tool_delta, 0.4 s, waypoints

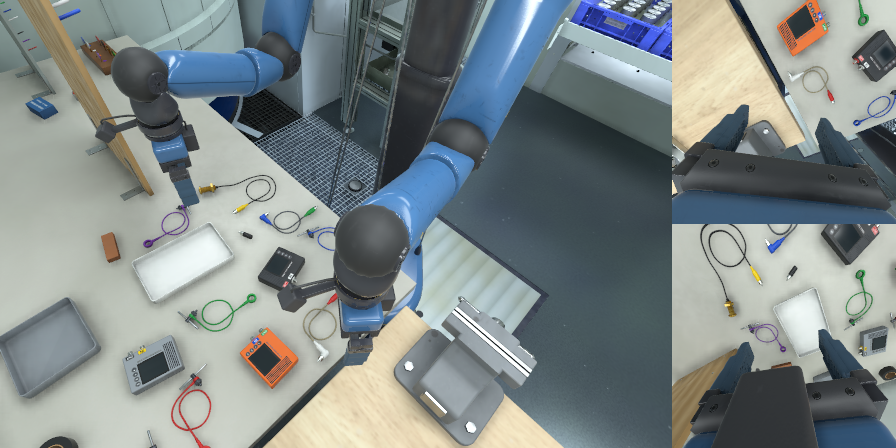R -271 525 486, 0 100 0, 41 0 -91, 94. L 49 524 200, -2 100 -2, -8 2 100, 94. Base. Camera 715, 4 80 60, 100 -5 0

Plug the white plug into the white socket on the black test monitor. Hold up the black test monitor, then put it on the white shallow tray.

R501501500500500500500 L498500500500500500500 B510489509
